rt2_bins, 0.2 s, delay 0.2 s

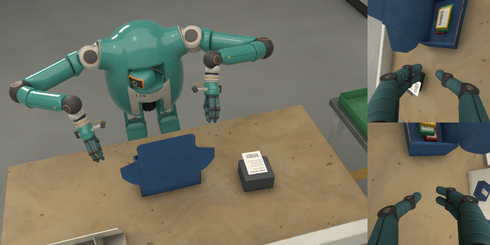R 460 -264 984, 38 23 -90, 93 -10 36, 28, tips 0 -23 145, 12 22 146, -12 22 147. L 455 201 1059, 56 -20 -81, -83 -13 -54, 27, tips 0 22 145, 12 -21 146, -12 -23 146. Base. Camera 1603 -124 2180, -71 13 -69, 23 97 -5

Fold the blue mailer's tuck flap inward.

0 151 149 161 173 135 124 213 128 128 128 128 127 128 128 128 128 154 116 148 83 142 124 212 128 127 128 128 128 128 128 129 128 128 128 128
